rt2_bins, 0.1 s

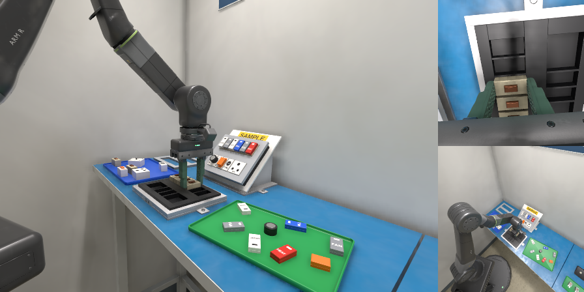R 464 -278 39, 0 0 -100, -90 43 0, 43. Camera -59 -587 248, 90 40 -17, 41 -91 4

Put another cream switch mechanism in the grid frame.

0 128 128 128 128 128 128 120
